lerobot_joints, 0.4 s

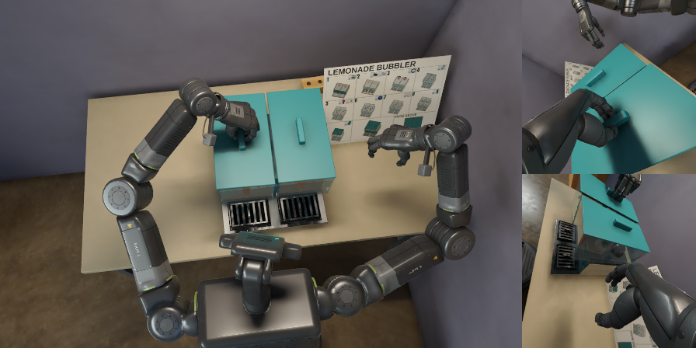R joints 115 72 -50 88 112 -110 -26, 442 -410 302, -4 -6 -100, 57 82 -7, 62, tips 15 8 125, 24 85 126, 7 85 125, -10 40 66, -22 39 59. L joints 130 15 -74 63 121 -89 -31, 541 -11 333, 2 5 -100, 1 100 5, 13, tips 15 -32 124, 24 -60 125, 6 -60 124, -10 -43 56, -22 -42 51. Torso joints 113. Base. Camera 30 2 1343, 36 -5 -93, -12 -99 1
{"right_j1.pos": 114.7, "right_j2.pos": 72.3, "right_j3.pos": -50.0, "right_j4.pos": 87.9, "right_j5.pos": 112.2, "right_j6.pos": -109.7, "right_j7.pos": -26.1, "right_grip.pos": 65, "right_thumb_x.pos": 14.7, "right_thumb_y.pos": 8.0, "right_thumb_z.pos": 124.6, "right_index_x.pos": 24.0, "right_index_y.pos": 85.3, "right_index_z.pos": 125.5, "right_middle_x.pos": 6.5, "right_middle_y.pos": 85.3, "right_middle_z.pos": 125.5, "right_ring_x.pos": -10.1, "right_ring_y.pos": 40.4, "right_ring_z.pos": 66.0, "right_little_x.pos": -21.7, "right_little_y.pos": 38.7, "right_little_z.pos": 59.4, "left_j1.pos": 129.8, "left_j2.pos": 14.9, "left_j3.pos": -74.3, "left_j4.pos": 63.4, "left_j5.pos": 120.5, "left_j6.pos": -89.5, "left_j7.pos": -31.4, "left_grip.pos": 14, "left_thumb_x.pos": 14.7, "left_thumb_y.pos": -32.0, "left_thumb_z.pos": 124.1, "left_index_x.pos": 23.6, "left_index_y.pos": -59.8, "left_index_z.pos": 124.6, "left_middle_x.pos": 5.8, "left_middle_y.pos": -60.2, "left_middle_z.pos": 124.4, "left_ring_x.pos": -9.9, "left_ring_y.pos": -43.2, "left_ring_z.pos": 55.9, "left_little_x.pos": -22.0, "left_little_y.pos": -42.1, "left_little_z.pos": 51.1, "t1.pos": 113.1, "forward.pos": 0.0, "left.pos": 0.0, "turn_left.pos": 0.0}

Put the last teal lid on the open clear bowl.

{"right_j1.pos": 114.7, "right_j2.pos": 72.3, "right_j3.pos": -50.0, "right_j4.pos": 87.9, "right_j5.pos": 112.2, "right_j6.pos": -109.7, "right_j7.pos": -26.1, "right_grip.pos": 65, "right_thumb_x.pos": 14.7, "right_thumb_y.pos": 8.1, "right_thumb_z.pos": 124.6, "right_index_x.pos": 24.0, "right_index_y.pos": 85.5, "right_index_z.pos": 125.5, "right_middle_x.pos": 6.5, "right_middle_y.pos": 85.5, "right_middle_z.pos": 125.5, "right_ring_x.pos": -10.1, "right_ring_y.pos": 40.4, "right_ring_z.pos": 66.0, "right_little_x.pos": -21.4, "right_little_y.pos": 38.6, "right_little_z.pos": 59.5, "left_j1.pos": 127.8, "left_j2.pos": 16.4, "left_j3.pos": -73.5, "left_j4.pos": 64.8, "left_j5.pos": 121.1, "left_j6.pos": -88.2, "left_j7.pos": -31.3, "left_grip.pos": 0, "left_thumb_x.pos": 16.4, "left_thumb_y.pos": -49.5, "left_thumb_z.pos": 118.2, "left_index_x.pos": 21.6, "left_index_y.pos": -51.0, "left_index_z.pos": 122.0, "left_middle_x.pos": 5.5, "left_middle_y.pos": -52.8, "left_middle_z.pos": 121.1, "left_ring_x.pos": -10.0, "left_ring_y.pos": -42.6, "left_ring_z.pos": 56.1, "left_little_x.pos": -21.5, "left_little_y.pos": -41.7, "left_little_z.pos": 51.0, "t1.pos": 113.2, "forward.pos": 0.0, "left.pos": 0.0, "turn_left.pos": 0.0}
